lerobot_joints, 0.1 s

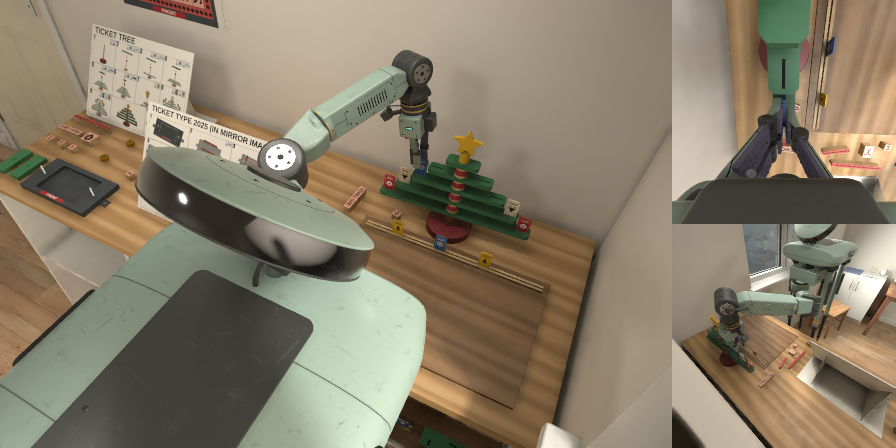R joints -46 109 82 70 65 98 -122, 811 40 192, 1 -18 -98, -100 -4 0, 2. Torso joints 577. Base. Camera -133 -242 986, 60 33 -73, 48 -88 0
{"j1.pos": -45.8, "j2.pos": 109.2, "j3.pos": 81.6, "j4.pos": 70.4, "j5.pos": 65.1, "j6.pos": 98.4, "j7.pos": -122.1, "grip.pos": 2, "t1.pos": 576.6, "forward.pos": 0.0, "left.pos": 0.0, "turn_left.pos": 0.0}

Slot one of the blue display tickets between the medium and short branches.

{"j1.pos": -45.8, "j2.pos": 109.1, "j3.pos": 81.8, "j4.pos": 70.6, "j5.pos": 65.2, "j6.pos": 98.2, "j7.pos": -122.2, "grip.pos": 0, "t1.pos": 576.5, "forward.pos": -0.1, "left.pos": 0.1, "turn_left.pos": 0.0}
